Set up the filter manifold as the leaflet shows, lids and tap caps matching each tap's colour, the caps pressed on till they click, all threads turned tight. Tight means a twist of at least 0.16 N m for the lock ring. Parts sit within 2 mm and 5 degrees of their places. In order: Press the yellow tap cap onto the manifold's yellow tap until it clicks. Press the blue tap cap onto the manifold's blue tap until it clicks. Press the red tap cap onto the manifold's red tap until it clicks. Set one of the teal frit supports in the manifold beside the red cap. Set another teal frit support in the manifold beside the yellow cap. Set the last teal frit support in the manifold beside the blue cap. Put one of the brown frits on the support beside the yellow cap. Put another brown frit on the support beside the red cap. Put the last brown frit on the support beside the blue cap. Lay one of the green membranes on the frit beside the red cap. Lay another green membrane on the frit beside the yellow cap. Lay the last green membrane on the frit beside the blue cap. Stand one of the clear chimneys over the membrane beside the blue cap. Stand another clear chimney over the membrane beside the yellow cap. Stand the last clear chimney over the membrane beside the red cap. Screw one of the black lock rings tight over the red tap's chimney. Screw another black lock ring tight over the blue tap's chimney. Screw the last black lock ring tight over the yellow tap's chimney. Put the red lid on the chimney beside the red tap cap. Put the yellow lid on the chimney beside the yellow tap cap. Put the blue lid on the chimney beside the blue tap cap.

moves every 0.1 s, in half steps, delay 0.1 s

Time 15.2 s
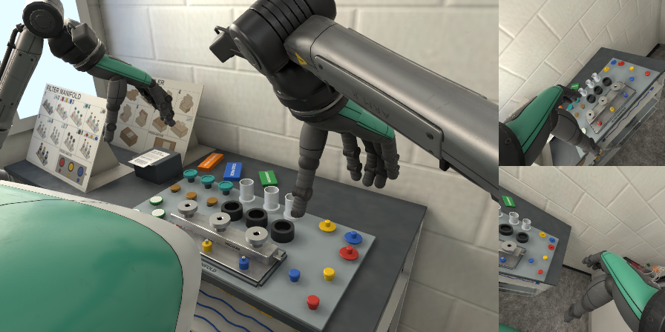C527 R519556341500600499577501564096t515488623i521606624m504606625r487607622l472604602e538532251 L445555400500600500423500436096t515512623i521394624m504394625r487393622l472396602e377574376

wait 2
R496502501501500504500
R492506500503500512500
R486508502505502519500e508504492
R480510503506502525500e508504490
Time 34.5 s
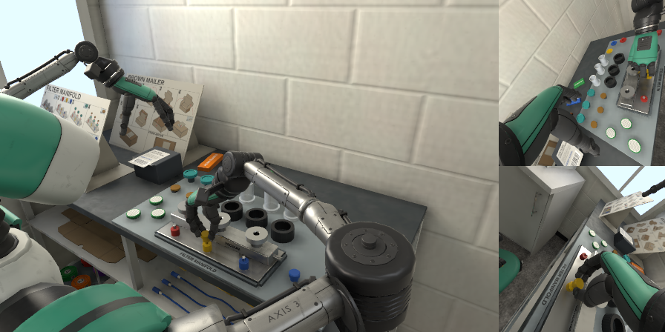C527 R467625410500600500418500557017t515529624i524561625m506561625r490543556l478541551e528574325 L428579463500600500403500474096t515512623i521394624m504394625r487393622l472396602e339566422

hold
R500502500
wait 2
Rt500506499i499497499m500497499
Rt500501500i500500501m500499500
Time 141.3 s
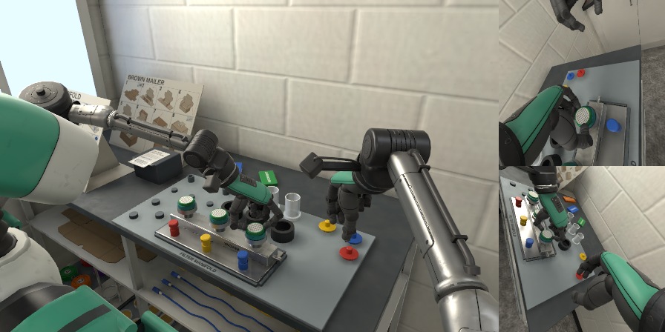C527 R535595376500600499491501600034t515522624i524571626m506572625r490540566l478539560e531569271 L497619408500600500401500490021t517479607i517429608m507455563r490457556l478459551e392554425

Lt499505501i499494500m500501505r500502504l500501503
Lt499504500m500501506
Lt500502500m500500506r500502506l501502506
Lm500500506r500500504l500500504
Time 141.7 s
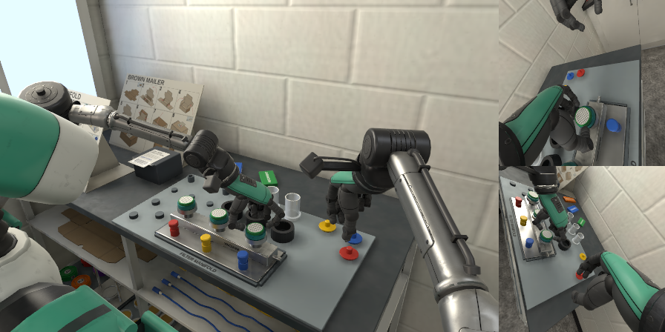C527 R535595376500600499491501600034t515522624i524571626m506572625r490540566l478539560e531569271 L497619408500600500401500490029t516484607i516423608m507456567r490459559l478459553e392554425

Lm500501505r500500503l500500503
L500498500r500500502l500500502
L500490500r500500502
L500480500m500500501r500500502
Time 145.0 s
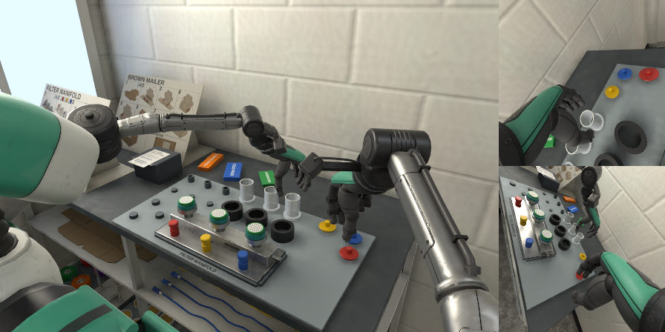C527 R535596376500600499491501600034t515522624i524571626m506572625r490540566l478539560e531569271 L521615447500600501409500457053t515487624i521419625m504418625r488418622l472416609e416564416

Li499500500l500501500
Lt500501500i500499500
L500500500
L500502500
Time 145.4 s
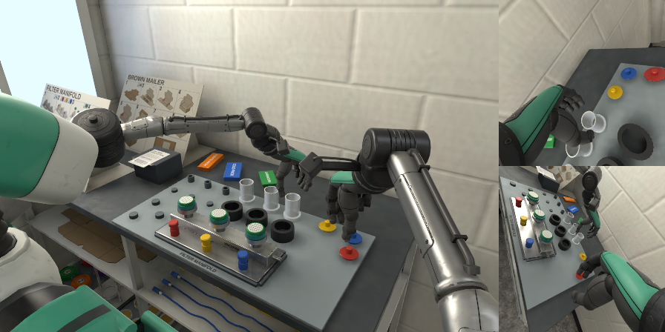C527 R534595376500600499491501600034t515522624i524571626m506572625r490540566l478539560e531569271 L522616448500600502410501456053t515487624i521419625m504419625r488418622l473417609e419566415

L497510499
L496516500502500499500
L496520500
L497522499
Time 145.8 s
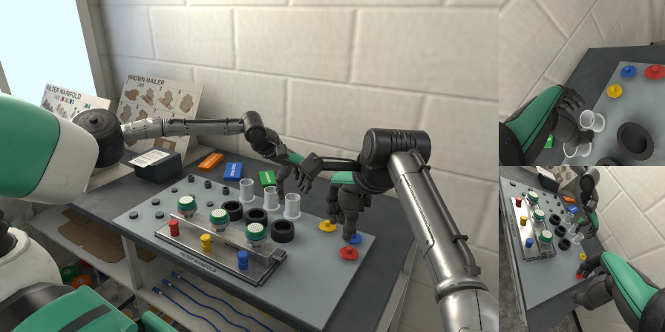C527 R535595376500600499491501600034t515522624i524571626m506572625r490540566l478539560e531569271 L522619448500600503410501456053t515487624i521419625m504419625r488418622l473417609e418567416

L500524500
L500522500
L500518500
L500512500
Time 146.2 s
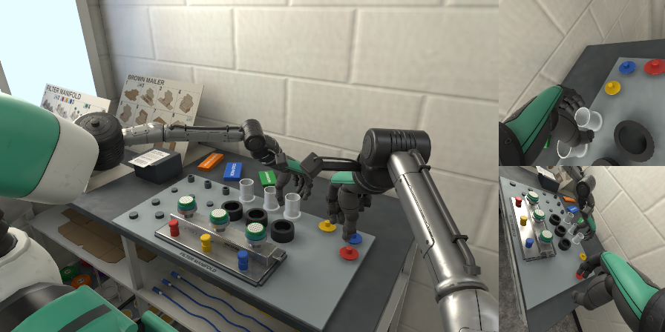C527 R535596376500600499491501600034t515522624i524571626m506572625r490540566l478539560e531569271 L522624448500600503410501457053t515487624i521419625m504419625r488418622l473417609e418569416

L500506500
hold
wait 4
L499496498
hold
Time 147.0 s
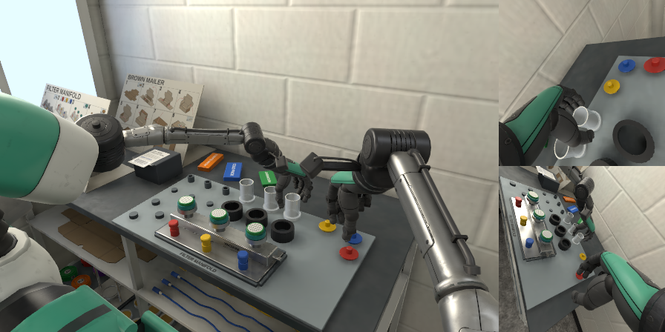C527 R535595376500600499491501600034t515522624i524571626m506572625r490540566l478539560e531569271 L522625448500600503410501456053t515487624i521419625m504419625r488418622l473417609e418570417

hold
hold
Lt500496500i500504500m500504500r500504500l500504500
Lt500495500i500505500m500505500r500505500l500505500
Lt500495500i500505500m500505500r500505500l500505500
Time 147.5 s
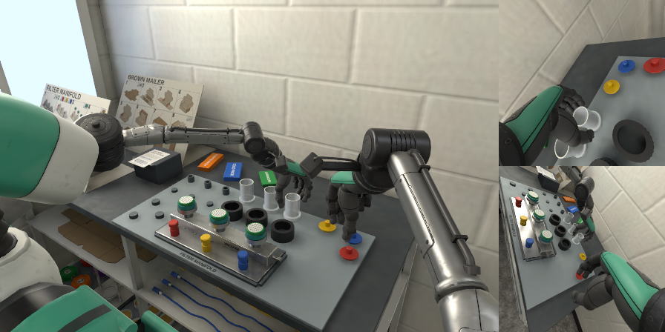C527 R535595376500600499491501600034t515522624i524571626m506572625r490540566l478539560e531569271 L522625448500600503410501456050t515486624i521421625m504421625r488420622l472419609e418569417

Lt500496500i500505500m500505500r500505500l500505500
Lt500496500i500505500m500505500r500505500l500505500
Lt500496500i500505500m500505500r500506500l500505500
Lt500496500i500505500m500505500r500506500l500505500
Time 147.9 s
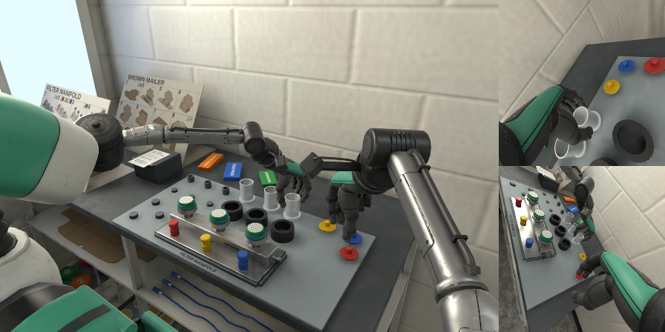C527 R535595376500600499491501600034t515522624i524571626m506572625r490540566l478539560e531569271 L522625448500600503410501456038t515480624i521427625m504427625r488426622l472425609e418569417

Lt500496500i500505500m500505500r500506500l500505500
Lt500498500i500501500m500501500r500505500l500505500
Lt500493499i500502499m500501499
Lt501489498i500504499m500501499
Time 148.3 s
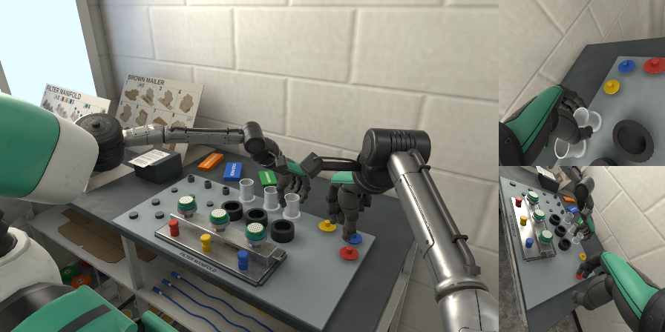C527 R535595376500600499491501600034t515522624i524571626m506572625r490540566l478539560e531569271 L522624448500600503410501456035t515480625i521429626m504429626r488433622l472431609e418569417

Lt501488498i500506499m500503499
L498496501t501488498i499507499m500505499r500501500l500501500
L497482499i499508499r500502500l500502500
L497464495m501506499
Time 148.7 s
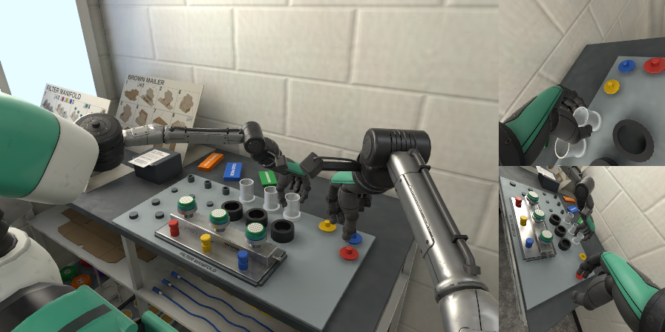C527 R535596376500600499491501600034t515522624i524571626m506572625r490540566l478539560e531569271 L521624448500600503410501456033t515478624i521429626m503429626r488435622l472433609e418569417

L489442483i500508498e484462501
Re500502500 L479432466e472446504
L467428448e459438507
L456438433e448438507
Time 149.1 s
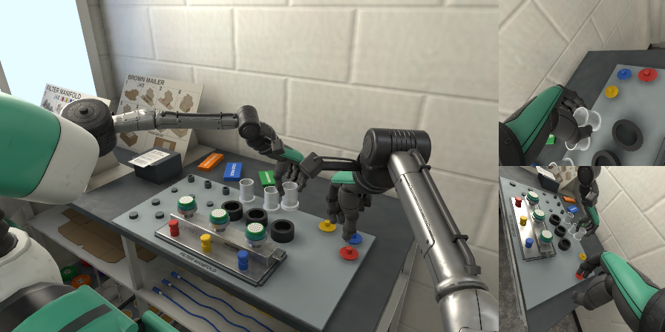C527 R535596376500600499491501600034t515522624i524571626m506572625r490540566l478539560e531569271 L518612443501600503410502456033t515478625i521430625m504430626r488436622l472434609e414562417

L451444422e444436502
L447458415
L446466414499502503500
L446476414e455458493
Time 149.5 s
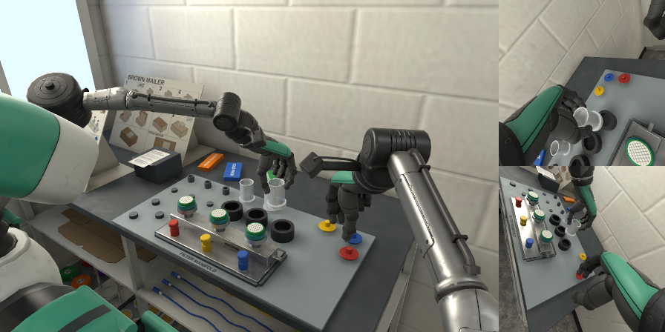C527 R535595376500600499491501600034t515522624i524571626m506572625r490540566l478539560e531569271 L508601426501600503410502456033t515478625i521430625m504430626r488436622l472434609e402549418

L449484419e460460490
L455492429
L467502448
L480508468
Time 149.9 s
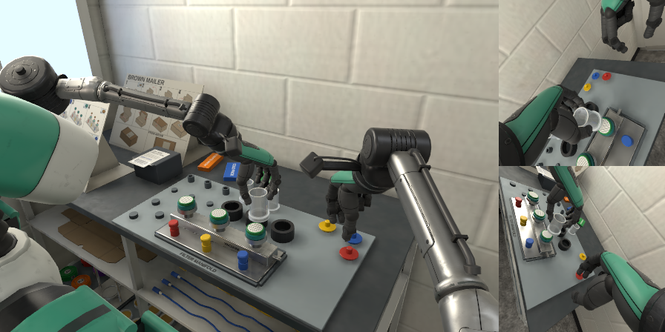C527 R534595376500600499491501600034t515522624i524571626m506572625r490540566l478539560e531569271 L498599410501600503410502457033t515478625i521430625m504430626r488436622l472434609e394541416

L491506486
hold
hold
L499498498
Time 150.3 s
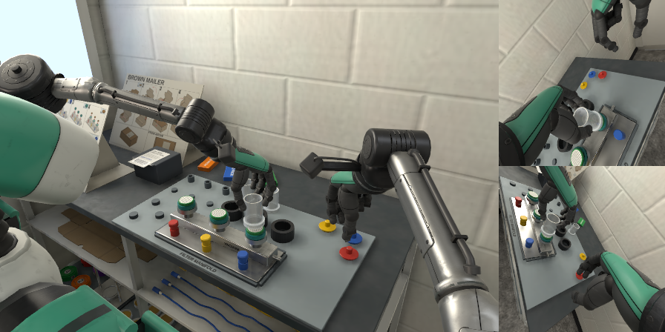C527 R535596376500600499491501600034t515522624i524571626m506572625r490540566l478539560e531569271 L496600407500600502410501457033t515478625i521430625m504430626r488436622l472434609e392540416

L499500498
L503506501501500502500
L506514501
L504518500501498502500
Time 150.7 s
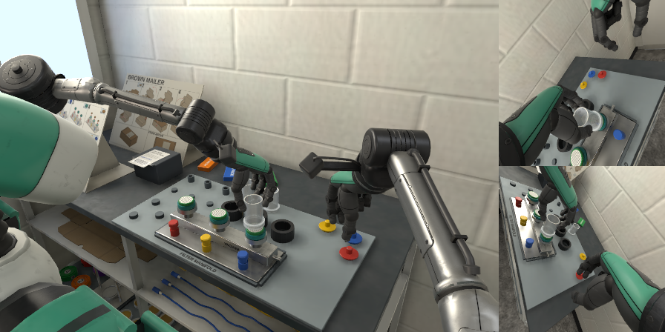C527 R534595376500600499491501600034t515522624i524571626m506572625r490540566l478539560e531569271 L497601407500600503410501457033t515478625i521430625m504430626r488436622l472434609e393540416

L502518499
L500516500
L498514501
hold
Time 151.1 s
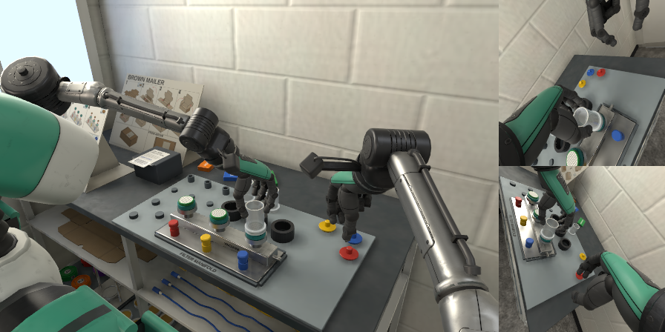C527 R535595376500600499491501600034t515522624i524571626m506572625r490540566l478539560e531569271 L497605407499600503410500456033t515478625i521430625m504430626r488436622l472434609e394541416

hold
Lt501489498i499506499m500504498
Lt500495499i500503499m500502499
Lt500501500i500499500m500499500
L500500500r500499500l500499500
Lt500502500i500498500m500498500r500498500l500498500
Lt500502500i500498500m500498500r500497500l500497500
Lt500504500i500496500m500496500r500495500l500495500
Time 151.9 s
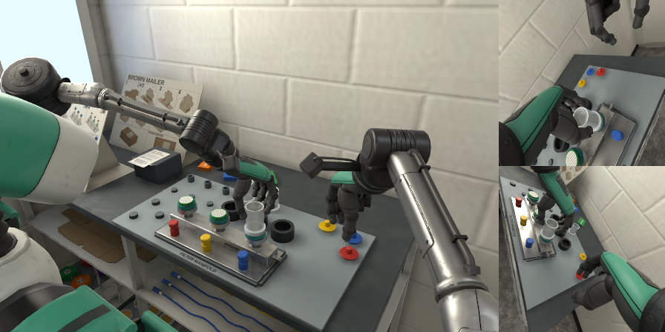C527 R535595376500600499491501600034t515522624i524571626m506572625r490540566l478539560e531569271 L497605407499600503410500456037t515480625i521428625m504428626r488435622l472433609e394541417

Lt500508500i500491500m500491500r500486500l501487500
Lt500506500i500493500r500486500
Ll501491500
Ll500495500
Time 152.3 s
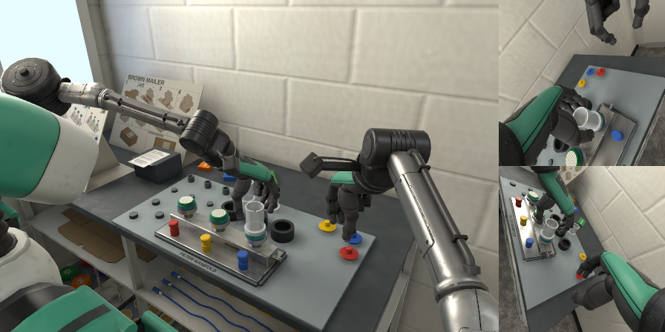C527 R535595376500600499491501600034t515522624i524571626m506572625r490540566l478539560e531569271 L497605407499600503410500456052t515487625i521420625m504419626r488421622l473420609e394541417

hold
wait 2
L499498498
L499486498
L500472500e495486492
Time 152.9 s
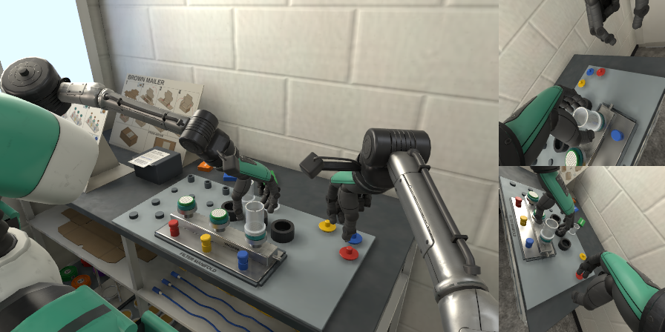C527 R535595376500600499491501600034t515522624i524571626m506572625r490540566l478539560e531569271 L497605407499600503410500456053t515488625i521420625m504419626r488419622l473417609e394541417

L500462504
L503462508
L506472529
L514486555
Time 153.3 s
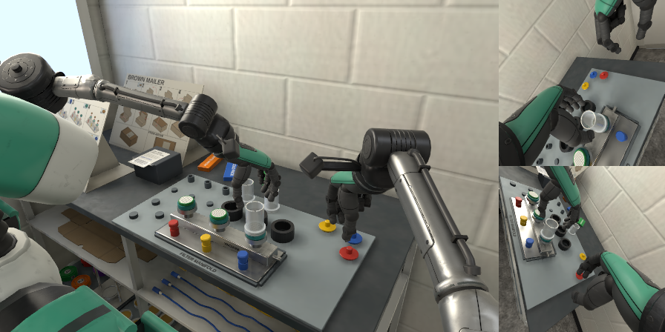C527 R534595376500600499491501600034t515522624i524571626m506572625r490540566l478539560e531569271 L497597409499600503410501456053t515488625i521420625m504419626r488419622l473417609e393539415

L520504580499500498500
L522516595e510534520
L522526602e516538518
L524530601499500498500e522542517
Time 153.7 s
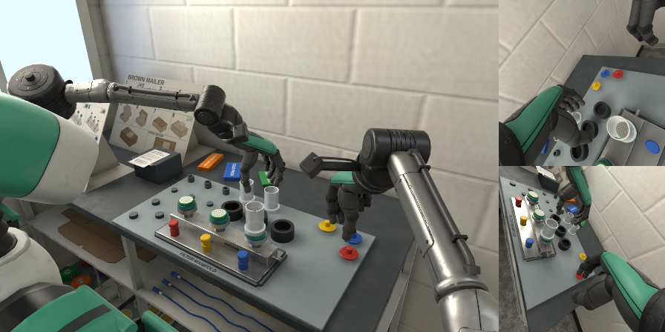C527 R535595376500600499491501600034t515522624i524571626m506572625r490540566l478539560e531569271 L501598426499600502410500456053t515488625i521420625m504419626r488419622l473417609e395545419

L525538600e526548515
L524542598501500497500e534550512
L521548589e531550509
L518548576
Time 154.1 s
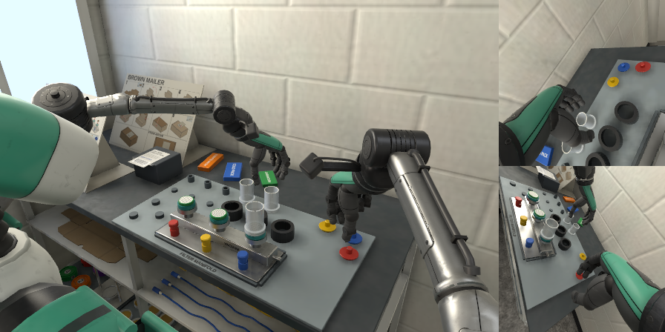C527 R535596376500600499491501600034t515522624i524571626m506572625r490540566l478539560e531569271 L506607448500600502410501456053t515488625i521420625m504419626r488419622l473417609e401555422

L513544554m500501500
L507534526
L501518509
L501506502
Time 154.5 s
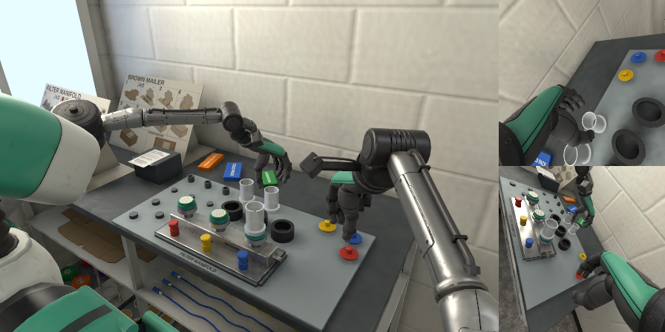C527 R535595376500600499491501600034t515522624i524571626m506572625r490540566l478539560e531569271 L509616457500600502410501456053t515488625i521420625m504419626r488419622l473417609e406563423

L500500500499500498500
hold
L500500500500500500500
L497506499
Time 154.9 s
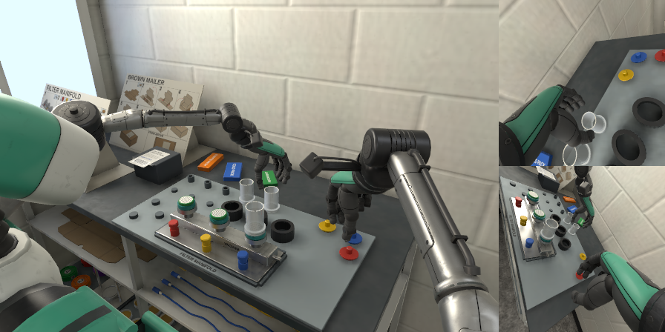C527 R535595376500600499491501600034t515522624i524571626m506572625r490540566l478539560e531569271 L509616458501600501410501457053t515488625i521420625m504419626r488419622l473417609e406564423

L494514499
L494520499
L497522499
L500522500
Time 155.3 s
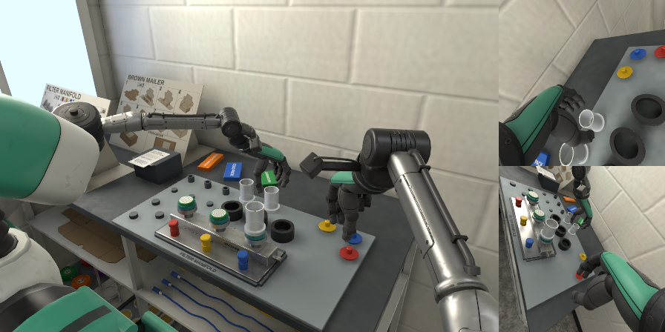C527 R535595376500600499491501600034t515522624i524571626m506572625r490540566l478539560e531569271 L508619457500600502410501457053t515488625i521420625m504419626r488419622l473417609e405565423

L500524500
L500522500
L500518500
L499510498
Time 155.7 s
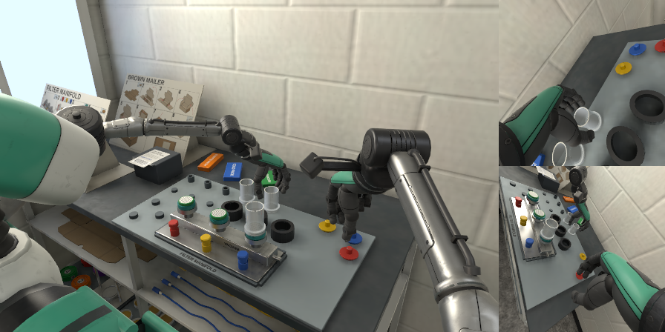C527 R535595376500600499491501600034t515522624i524571626m506572625r490540566l478539560e531569271 L508624458500600502410501457053t515488625i521420625m504419626r488419622l473417609e405567424

hold
hold
L500498500t500499500i500501500m500502500r500501500
Lt500495500i500505500m500506500r500505500l500504500
hold
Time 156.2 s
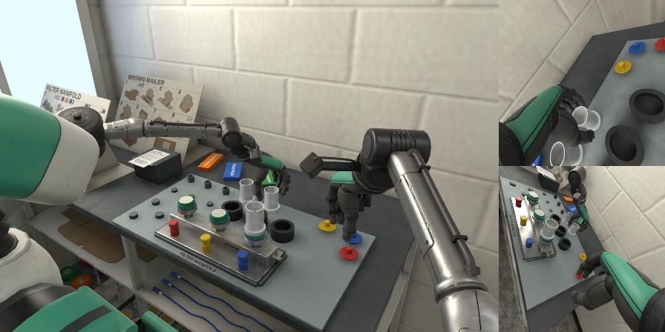C527 R535595376500600499491501600034t515522624i524571626m506572625r490540566l478539560e531569271 L508625458500600502410501457052t515487625i521420625m504420626r488419622l473417609e405568424

Lt500495500i500505500m500506500r500505500l500504500
Lt500496500i500505500m500506500r500506500l500504500
Lt500496500i500505500m500506500l500504500
Lt500495500i500505500m500506500r500506500l500504500
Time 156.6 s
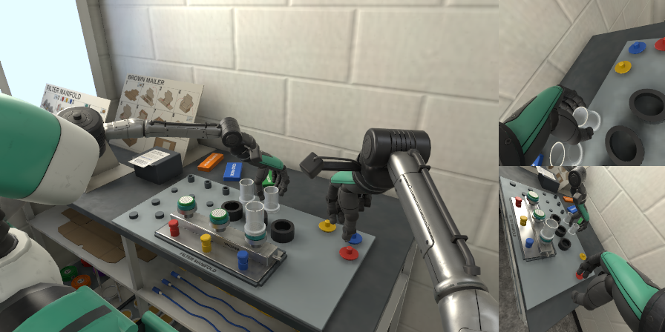C527 R535595376500600499491501600034t515522624i524571626m506572625r490540566l478539560e531569271 L508625458500600502410501457039t515482625i521427625m504428626r488427622l473422609e405568424

Lt500495500i500505500m500501500r500506500l500504500
Lt500500499i500505500r500506500l500504500
Lt500497499i499501500m500503499r500505500l500507500
Lt500492498i499503499m500505498l500507500
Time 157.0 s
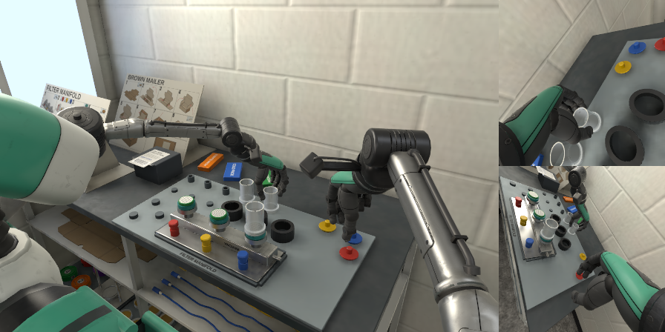C527 R535595376500600499491501600034t515522624i524571626m506572625r490540566l478539560e531569271 L508625457500600502410501457035t515481625i522431626m504430626r488434622l472428609e405568424

Lt501489499m500504499
Ll500503500
L500488500t500491499i500504499
L499474498m500504499e502482496
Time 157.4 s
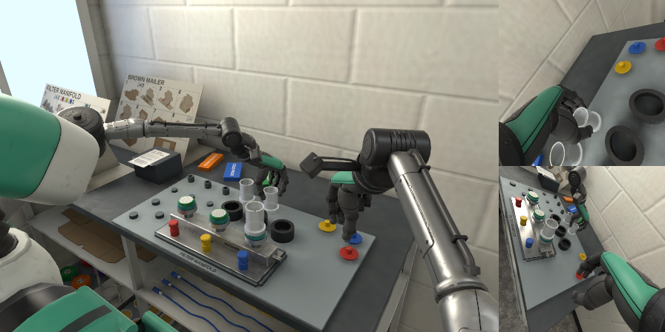C527 R535595376500600499491501600034t515522624i524571626m506572625r490540566l478539560e531569271 L508625457500600502410501457034t516479625i521430625m504430626r488436622l472434609e405568424

L489452490
L479434478501500502500
L465426463
L450432447t500490498i500505499m501505498
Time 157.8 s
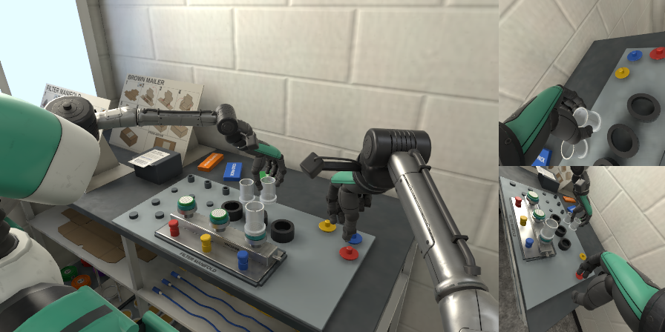C527 R535596376500600499491501600034t515522624i524571626m506572625r490540566l478539560e531569271 L505614454500600502410501456034t515479625i521430625m504430626r488436622l472434609e402562424

L439442437t500489498e427446501
L433452431t500488498i500506499e427448497
L430464426e426458495
L428472423e427468494
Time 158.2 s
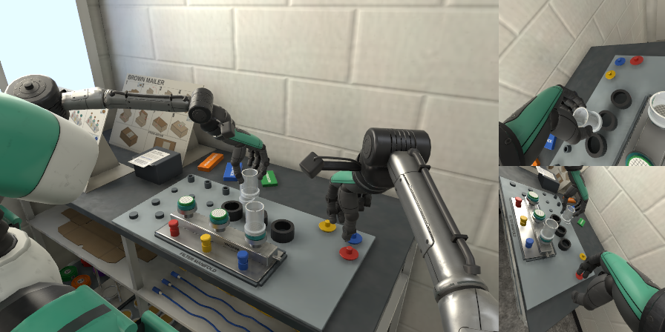C527 R535595376500600499491501600034t515522624i524571626m506572625r490540566l478539560e531569271 L492602441501600502410502456033t515479625i521430625m504430626r488436622l472434609e388551424

L430482426e434476492
L434488433e440482491
L448498448499500503500
L466504465
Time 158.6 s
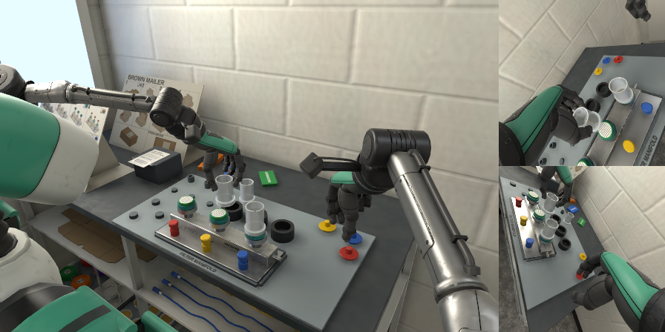C527 R534596376500600499491501600034t515522624i524571626m506572625r490540566l478539560e531569271 L478599426501600502410502456033t515479625i521430625m504430626r488436622l472434609e373545423

L483506480
L493504493
hold
hold
L504506500499502498500
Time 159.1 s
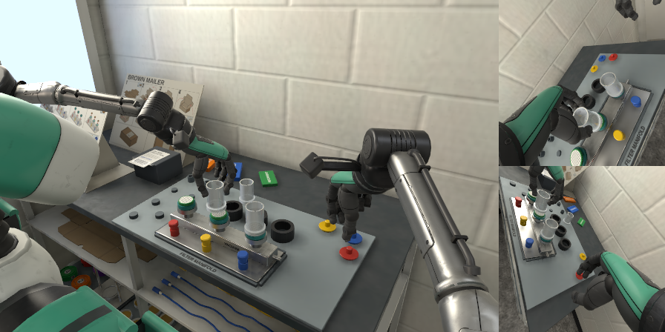C527 R535595376500600499491501600034t515522624i524571626m506572625r490540566l478539560e531569271 L475600422500600502410501456033t515479625i521430625m504430626r488436622l472434609e369545422

L506512498
L504516500499500498500
L503518501
L500518500
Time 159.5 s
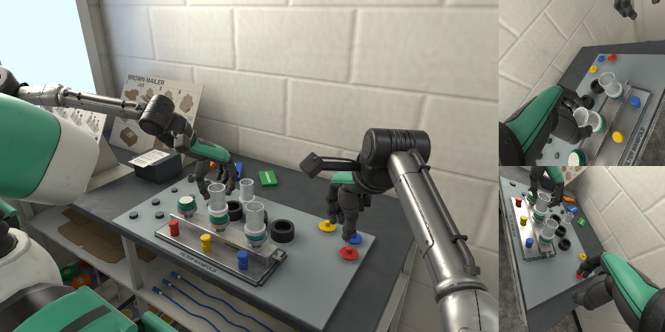C527 R535595376500600499491501600034t515522624i524571626m506572625r490540566l478539560e531569271 L476602422501600501410502457033t515479625i521430625m504430626r488436622l472434609e370546423

L497516499
hold
L500502500
hold
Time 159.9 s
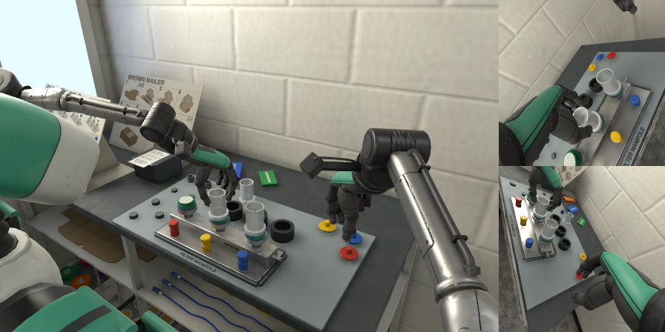C527 R535595376500600499491501600034t515522624i524571626m506572625r490540566l478539560e531569271 L476605422501600501410502457033t515479625i521430625m504430626r488436622l472434609e370547423

hold
Lt501491498i500504499m500504499
Lt500497500i500502500m500501500
Lt500501500i500499500m500499500r500499500l500499500
Lt500501500i500499500m500499500r500498500l500498500
Lt500502500i500498500m500498500r500497500l500497500
Lt500502500i500497500m500497500r500497500l500497500
Lt500505500i500494500m500494500r500493500l500493500
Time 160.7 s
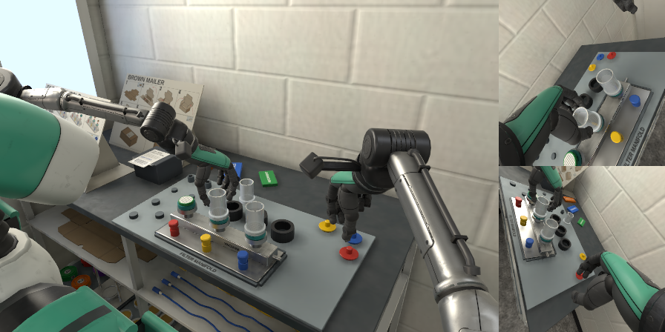C527 R535595376500600499491501600034t515522624i524571626m506572625r490540566l478539560e531569271 L476606422501600501410502457038t515481625i522428626m504428626r488434622l472432609e370547423

Lt500507500i500491500m500491500r500486500l500485500
Lt500505500r500487500
hold
hold
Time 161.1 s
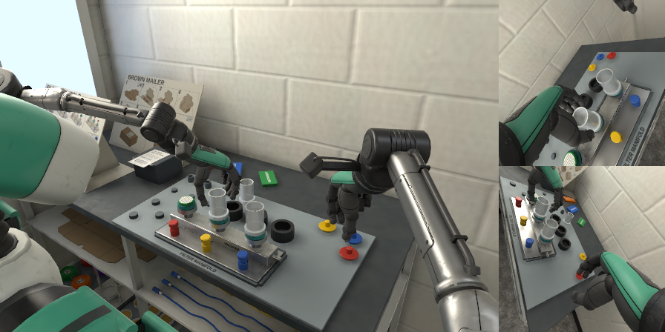C527 R535595376500600499491501600034t515522624i524571626m506572625r490540566l478539560e531569271 L476606422501600501410502457052t515487625i522420626m504419626r488420622l472418610e370547423

hold
L500498500i499500500
hold
L500494500
L499478498
L498462501
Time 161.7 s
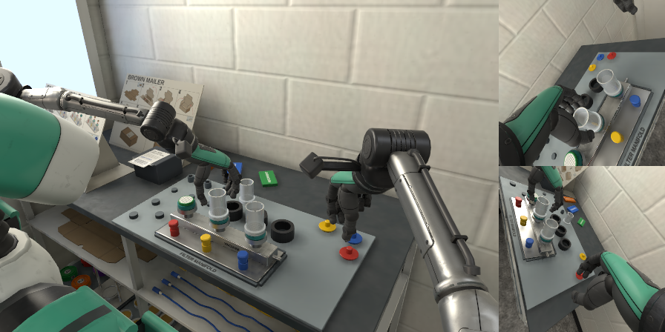C527 R535595376500600499491501600034t515522624i524571626m506572625r490540566l478539560e531569271 L476605422501600501410501457053t515488625i521419626m504419626r488419622l472417610e370547423

L503458508e497486492
L507464522
L518482550
L530502581
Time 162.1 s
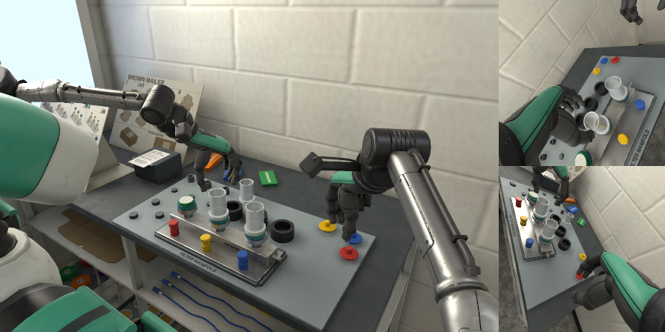C527 R534595376500600499491501600034t515522624i524571626m506572625r490540566l478539560e531569271 L477597425501600501410502457053t515488625i521419626m504419626r488419622l472417610e370545422

L536520602e537524514
L539530610
L537538611
L537548607
